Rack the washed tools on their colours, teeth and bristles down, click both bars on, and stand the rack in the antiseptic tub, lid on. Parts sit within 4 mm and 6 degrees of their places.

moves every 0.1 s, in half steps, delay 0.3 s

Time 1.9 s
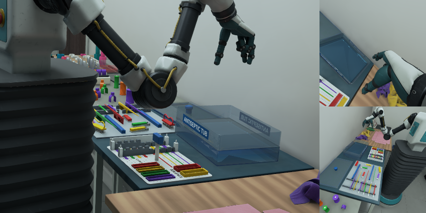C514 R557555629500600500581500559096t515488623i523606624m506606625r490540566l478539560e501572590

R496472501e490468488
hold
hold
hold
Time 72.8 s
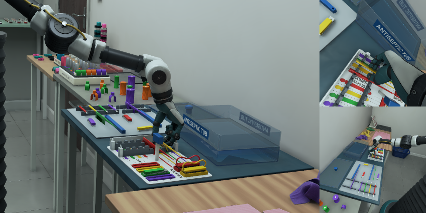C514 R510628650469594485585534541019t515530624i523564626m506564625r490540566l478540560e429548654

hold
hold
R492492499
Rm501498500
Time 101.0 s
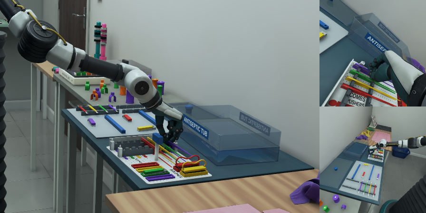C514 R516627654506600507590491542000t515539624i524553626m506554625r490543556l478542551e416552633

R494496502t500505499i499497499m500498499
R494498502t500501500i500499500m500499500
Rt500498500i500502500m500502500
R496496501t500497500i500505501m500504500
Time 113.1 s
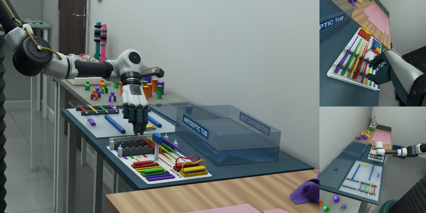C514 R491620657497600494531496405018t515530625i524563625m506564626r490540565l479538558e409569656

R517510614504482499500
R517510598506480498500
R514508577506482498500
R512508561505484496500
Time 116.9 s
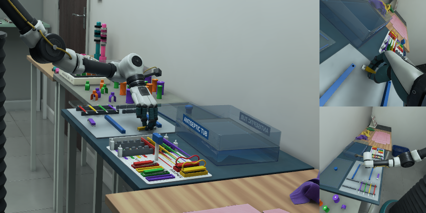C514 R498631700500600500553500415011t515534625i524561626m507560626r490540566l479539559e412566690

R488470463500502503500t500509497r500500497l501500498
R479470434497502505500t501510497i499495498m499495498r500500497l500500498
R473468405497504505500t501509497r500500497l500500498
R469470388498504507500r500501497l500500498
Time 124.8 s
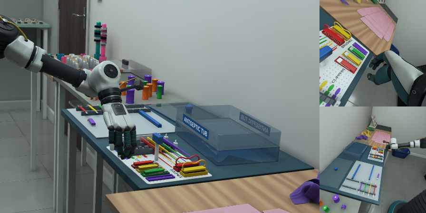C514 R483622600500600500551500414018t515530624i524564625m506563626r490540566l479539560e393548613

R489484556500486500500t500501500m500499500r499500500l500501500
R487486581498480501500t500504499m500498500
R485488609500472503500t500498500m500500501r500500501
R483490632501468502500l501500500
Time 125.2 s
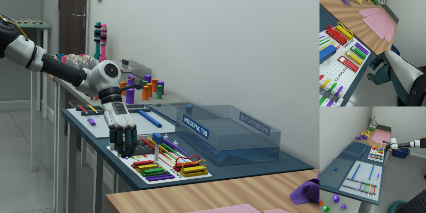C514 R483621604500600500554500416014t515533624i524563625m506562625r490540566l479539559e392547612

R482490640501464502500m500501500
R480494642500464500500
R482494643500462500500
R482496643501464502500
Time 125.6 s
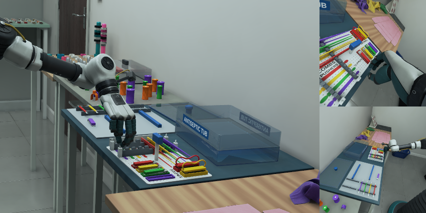C514 R481620623499600500567500425014t515532624i524562625m506561626r490540566l479540560e390550613

R480496642501464502500
R482498640500462500500
R480498642500462500500
R480498642500462500500
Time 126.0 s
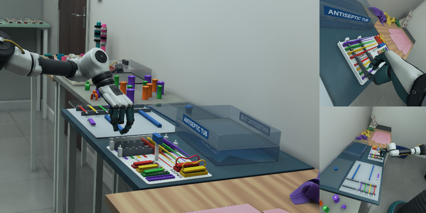C514 R477619655498600499585501447015t515532624i524562625m506562625r490540566l479539560e386564629

R480500642500462500500
R479502640500462500500
R479502637500462500500
R479500637502462499500
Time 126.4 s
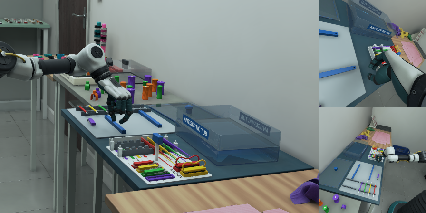C514 R473619683498600499596501471015t515532624i524562625m506562625r490540566l479539560e382572649

R479500640502462499500
R478502639502462499500
R477504641503462500500
R478506636503462500500
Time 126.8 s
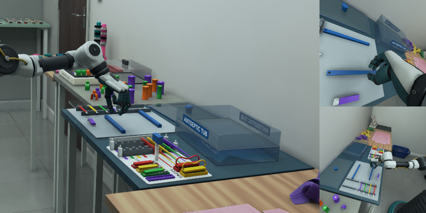C514 R470620711499600498600501497015t515532624i524562625m506562625r490540566l479539560e379574669

R480504623502466499500
R482504603502470499500
R484504584502476499500
R487506566503480500500
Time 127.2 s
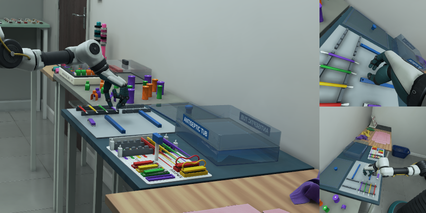C514 R466622738499600499597501523015t515532624i524562625m506562625r490540566l479539560e378569688

R492504546502486499500
R493504529502492499500
R493502514502496499500
R495498504
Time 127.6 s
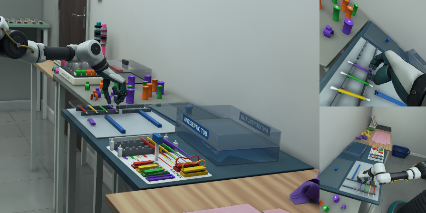C514 R464623755499600499592501539015t515532624i524562625m506562625r490540566l479539560e379563697

hold
hold
hold
hold
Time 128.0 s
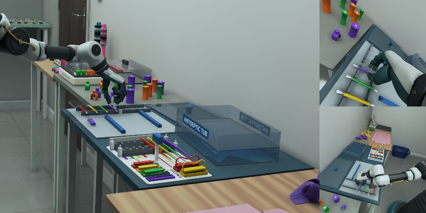C514 R463624758500600500591500541015t515532624i524562625m506562625r490540566l479539560e379562698

R500496497
R499498496
hold
hold
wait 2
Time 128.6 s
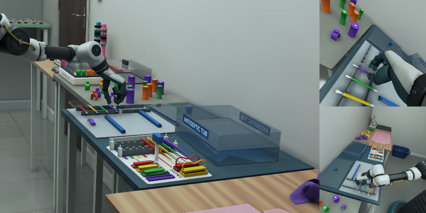C514 R463624757500600500591500541015t515532624i524562625m506562625r490540566l479539560e379562698

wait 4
R497500500
R496506501
R494512499
R493514501
R494512499
R496510501
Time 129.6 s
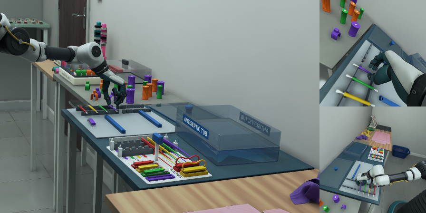C514 R463626757500600500591500541015t515532624i524562625m506562625r490540566l479539560e379562698

R497504500
R497502500
hold
hold
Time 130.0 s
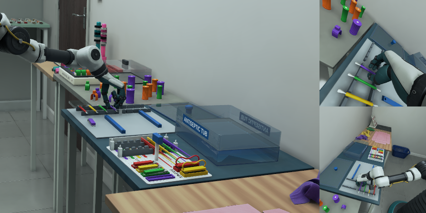C514 R463629757500600500591500541015t515532624i524562625m506562625r490540566l479539560e379562699

hold
R497498500t500504500i500496500m500495500
hold
R496498498i500496500m500495500
Rt500503500i500495500m500495500
Rt500503500m500495500
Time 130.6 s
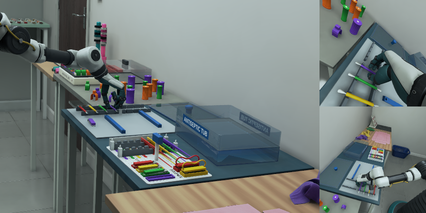C514 R463629757500600500591500541011t515533624i524560625m506559625r490540566l479539560e380561699

R499494498i500495500m500499500
R499486498t500501500i500499500m500498499
R501474492t500505498i499497498m500496497r500500498l500500498
R506464466498502501500t500507498m500496498r500500497
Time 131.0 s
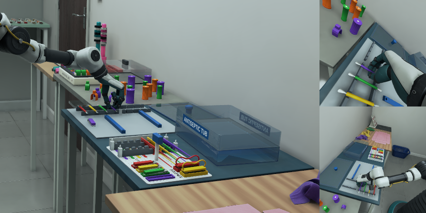C514 R463629757500600500591500541004t515536624i524555626m506555626r490540566l479539560e379562699

R514462436497504505500t501508498i499497499m500496499r500500497l500500497
R523466403495504507500r500500497
R528472380494504508500i499496499r500500497l500500498
R527478368494504508500t500507498r500500497l500501498
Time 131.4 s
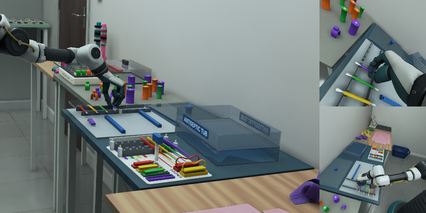C514 R464625753499600499591501540003t515536624i524554625m506554625r490540564l479540558e379565694

R527480368496502508500
R525484367496500508500r500501497l500501498
R523488366495498507500
R522490367497498505500
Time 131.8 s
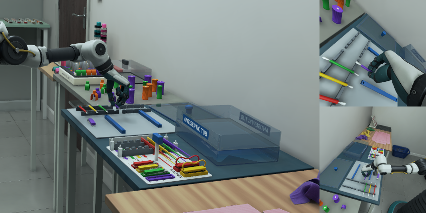C514 R469620729494600496592507538003t515536624i524554625m507554626r490540561l479540555e383570675

R521492366497498505500
R519492364498498504500r500501499l500500499
R516494364498498504500
R512496365499496506500
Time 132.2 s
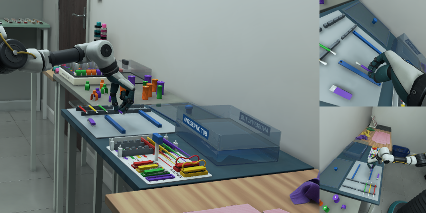C514 R474619703490599493591512539003t515536624i524554625m507554626r490541558l478541553e388568652

R512498365499496506500
R511502363498496504500
R508506366500498503500
R505508378500498503500
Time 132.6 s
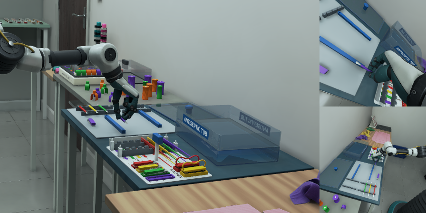C514 R477618679487599492590515540003t515536624i524554625m507554626r490542557l478541552e391561633

R502510397501498502500
R500512419
R499516436
R498516460500498500500
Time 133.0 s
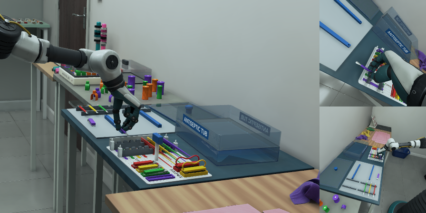C514 R479620650484598492589518542003t515536624i524554625m507554626r490542557l478541552e394544611

R496516477
hold
hold
R497496503
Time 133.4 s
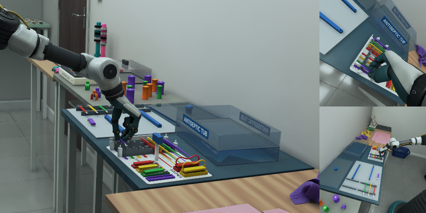C514 R479624638484598492588517543003t515536624i524554625m507554626r490542557l478541552e394541609

hold
hold
hold
Ri500497499r499501500
R498496504
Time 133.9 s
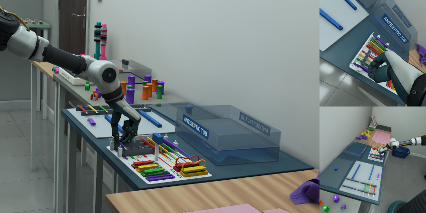C514 R479625637484598492588517543003t515536624i524554625m507554626r490542557l478541552e394542609

hold
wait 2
R497498503503500500500
R497500503503498500500
R498504501
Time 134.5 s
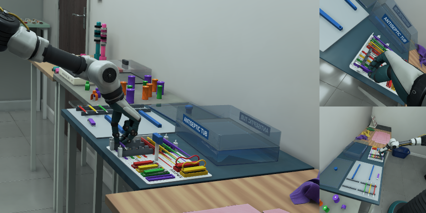C514 R479625638484598492588518543003t515536624i524554625m507554626r490542557l478541552e394542609

R500504503500496500500
R498504504
R497500503
R496500501500500500500
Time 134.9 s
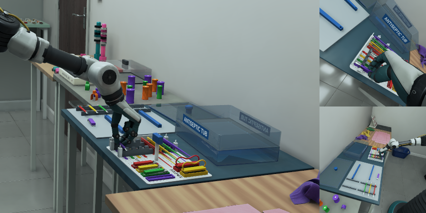C514 R479626638484599493588517545003t515536624i524554625m507554626r490542557l478541552e394543610

R497498500
hold
hold
Rt501508497i499498499m499496498
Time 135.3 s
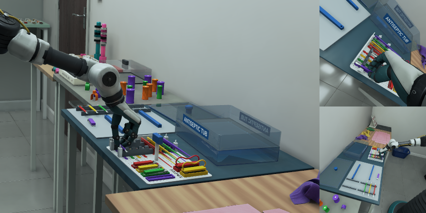C514 R479627638484599493587517546003t515536624i524554625m507554626r490542557l478541552e394544611

hold
hold
R497498503t500504499i500498500m500498499
Rt500500501i500499500m501500500
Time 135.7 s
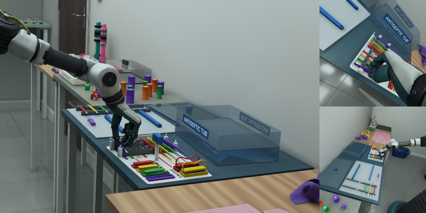C514 R479627638484599493587517546002t515537624i524555625m506554626r490542557l478541552e394544611

Rt500498500i500502500m500502500
Rt500496500i500505500m500504500
R498484501i500504500m500504500
R497470505t500499500i500503500m500505500r500500502l500500502
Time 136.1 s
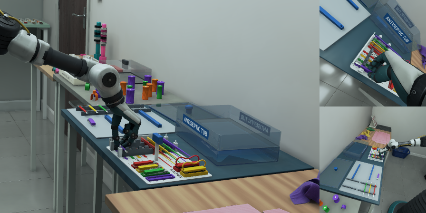C514 R479628638484599493587517546005t515535625i524555626m507555626r490542557l478541552e394545611

R491458526r500500503l500500503
R485454554502500499500r500498506l500500503
R479462590502502496500
R473474617502502496500r500500502l501498503
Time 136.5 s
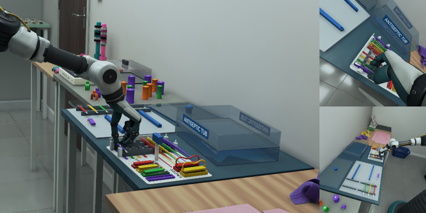C514 R479624638484599493587517545012t515533624i524559626m506560626r490542559l478541553e394542610

R467486632502502496500m500499500r500500502l501498503
R468492633502502496500l501499503
R468496633503502495500
R468498633503502495500r500500501
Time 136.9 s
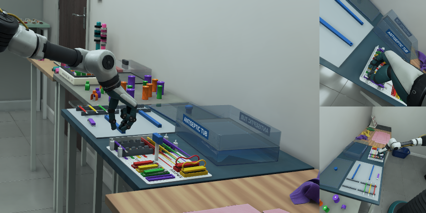C514 R475618660487599495588514545012t515533624i524560626m506561626r490541564l478539558e392547611

R468500631502502493500
R467502632
R466504630501500494500
R467506629502500493500
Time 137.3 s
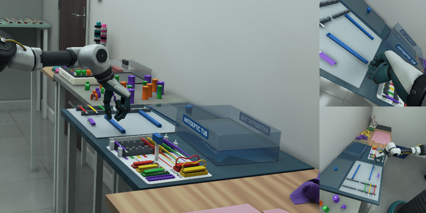C514 R469618686490599497589510544012t515533624i524560626m506560626r490541566l479539559e386565630

R467508629502502493500
R468506631503502495500
R467506632503502495500
R467506626502502493500
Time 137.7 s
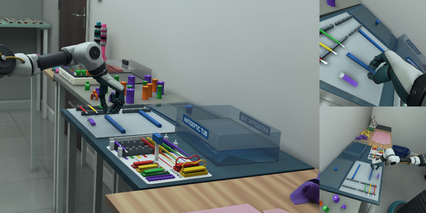C514 R464620709494600497590507543012t515533624i524560626m506560626r490541566l479539559e381573649

R470506614
R474504600502502496500
R479504580502500496500
R482504562502500496500
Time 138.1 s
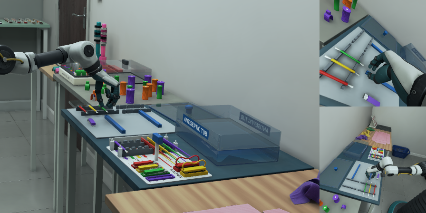C514 R457622738497600499591503542012t515533624i524560626m506560626r490541566l479539559e373575679

R486502543
R490498529
R494498515
R497496505502500499500
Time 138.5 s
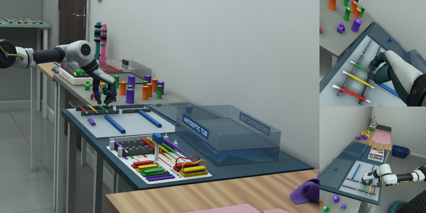C514 R454623751499600500591501542012t515533624i524560626m506560626r490541566l479539559e370571690

hold
hold
hold
hold
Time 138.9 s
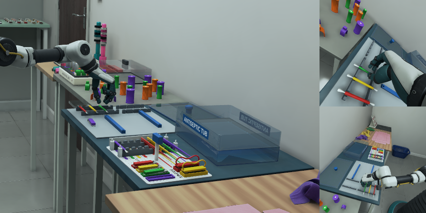C514 R453623753500600500591500542012t515533624i524560626m506560626r490541566l479539559e370571691

hold
R497498497
hold
R497498497
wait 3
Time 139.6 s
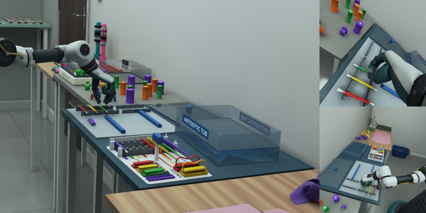C514 R453623753500600500591500542012t515533624i524560626m506560626r490541566l479539559e370571691

R497502500t500499500i500502500m500502500
R498508501
R498514501
R498518501
R497518500
R497512500
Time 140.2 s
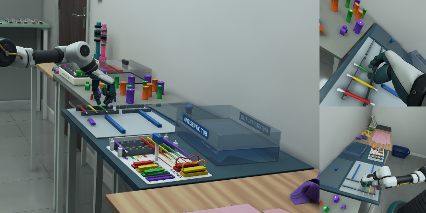C514 R454625753500600500591500542014t515532624i524562626m506562626r490541566l479539559e370571691

R499504498
R499502498
hold
R497498500
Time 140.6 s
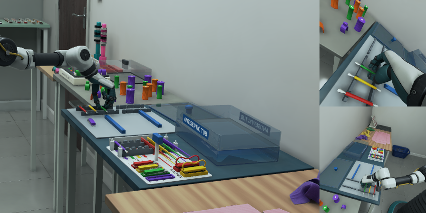C514 R454629753500600500591500542014t515532624i524562626m506562626r490541566l479539559e370571691

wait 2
Rt500505500i500494500m500494500
R497498500
R497498500499502498500t500505500i500494500m500494500
R497498500t500505500i500494500m500494500
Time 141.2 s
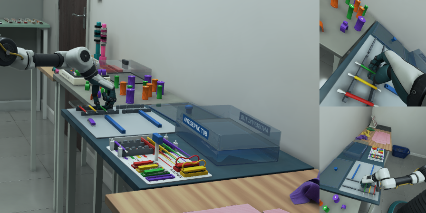C514 R454629753500600500591500542014t515532624i524562626m506562626r490541566l479539559e371571691

R496498501500500500500t500501499i499496499m500498499
R497496500t500505498m500497498r500500499l500500499
R497486497t501509497m500497497r500500497l501500497
R499472490
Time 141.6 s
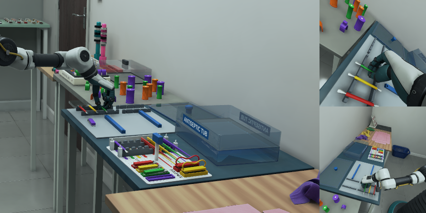C514 R454629753501600500591500541004t515536625i525555626m506555627r490541566l479539559e370571692

R507464468500500500500i499496499r500500497l501501497
R516464437498500501500i499495498m499496499r500500497
R524470404498500504500l500500498
R530474383499498506500r500500497l500500498
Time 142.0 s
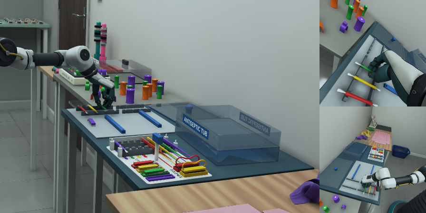C514 R454626752500600500591500541003t515537624i524555626m507555625r490541563l479539557e370572689

R531480375499498506500
R533484374497498505500
R533486374497500505500i499496499r500501498l500501499
R534488372497500505500
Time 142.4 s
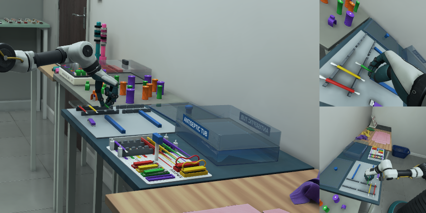C514 R459621733498600500591502542003t515537624i524555625m506555626r490541560l479540554e375575672

R533490374497500505500
R533492374497498505500
R533494371497498505500
R533494374498500504500
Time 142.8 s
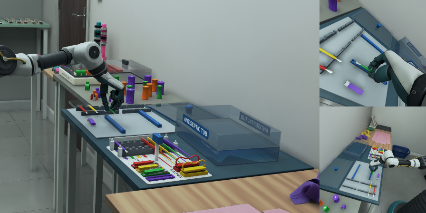C514 R465620710494600498590506542003t515537624i524555626m506555626r490541558l478541553e380574654

R534496372498500504500
R534498372497500505500
R533500374497500505500
R531502375497500505500
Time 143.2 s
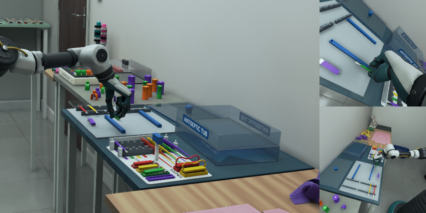C514 R472619685491600496590510543003t515537624i524555626m506555626r490541558l478541553e387564631

R528504388
R526506403498500504500
R518512425497500503500
R512514443497500503500
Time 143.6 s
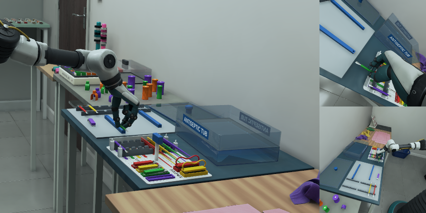C514 R479620656487599494589515543003t515537624i524555626m506555626r490541558l478541553e394547614

R508516462
R503514479
hold
R497500500
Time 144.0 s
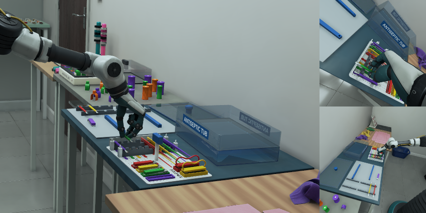C514 R483622642485599493589517543003t515537624i524555626m506555626r490541558l478541553e395545613

hold
hold
hold
hold
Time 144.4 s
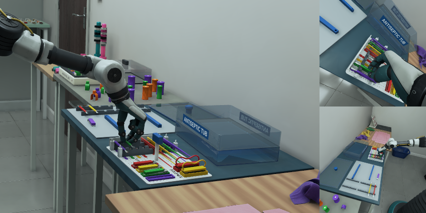C514 R484625640485599493589517543003t515537624i524555626m506555626r490541558l478541553e395546615

R495496504
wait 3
R498500501500498500500
R500504503
R500508503t500507498r500501500
